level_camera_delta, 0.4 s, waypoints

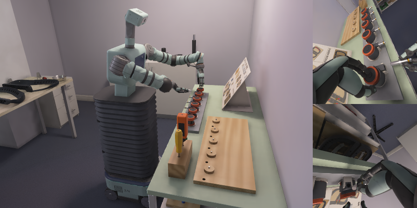R 201 604 1631, 95 3 -30, 18 73 66, 2, tips 13 30 104, 20 44 106, 5 45 105. L 298 562 1638, -4 99 15, -22 -16 96, 31, tips 13 -17 104, 20 -61 105, 5 -62 106. Base. Camera 661, -2 40 92, 100 5 0

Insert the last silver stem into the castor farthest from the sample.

R505513498493500499498t501511497i498493497m500497498 L500500500500500499499t499499500i500500500m500500500 B500500500
